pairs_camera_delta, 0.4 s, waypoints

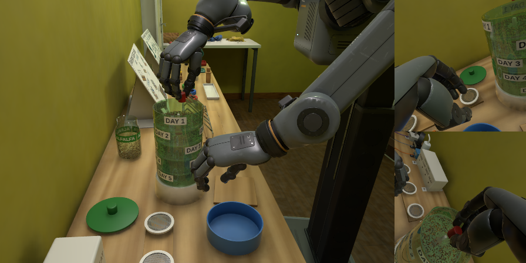R -36 -93 658, -8 90 44, -73 25 -64, 12, tips 17 34 124, 25 63 125, 6 61 124, -13 56 121. L 36 87 567, -21 71 67, 98 16 14, 23, tips 17 -27 123, 25 -66 124, 6 -67 124, -14 -66 121. Base. Camera 1273, 1 -90 -43

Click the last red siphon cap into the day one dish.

R: position x=-7 y=+3 z=+0 rotation rx=-0.4 ry=-0.5 rz=+0.1 grip=-12 thumb thumb_x=+1 thumb_y=+4 thumb_z=-1 index index_x=+0 index_y=-5 index_z=-1 middle middle_x=+0 middle_y=+0 middle_z=+0 ring ring_x=+0 ring_y=+0 ring_z=+0 | L: position x=+6 y=+38 z=+1 rotation rx=+10.2 ry=-9.5 rz=-9.3 grip=+1 thumb thumb_x=+0 thumb_y=+0 thumb_z=+0 index index_x=+0 index_y=+0 index_z=+0 middle middle_x=+0 middle_y=+0 middle_z=+0 ring ring_x=+0 ring_y=+0 ring_z=+0 | base forward=+0 left=+0 turn_left=+0.0
